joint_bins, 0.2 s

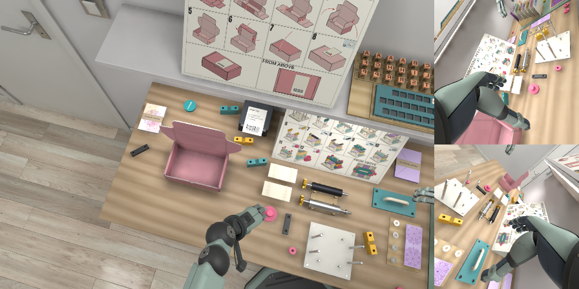R joints 115 94 97 118 84 -28 -107, 354 -365 1027, 0 0 -100, 64 77 0, 81, tips 13 -19 98, 18 98 99, 3 98 100, -10 99 97. L joints 163 48 19 123 19 -30 -78, 416 188 1039, 1 0 -100, -42 91 0, 81, tips 13 10 103, 18 -89 104, 3 -90 105, -10 -90 102. Torso joints 711. Base. Camera 331 290 1980, 35 -6 -94, -20 -98 -1

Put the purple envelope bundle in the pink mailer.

128 128 128 127 128 128 127 255 128 128 128 128 128 128 128 128 128 128 128 128 128 128 128 128 128 128 128 255 128 128 128 128 128 128 128 128 128 128 128 128 128 125 110 132
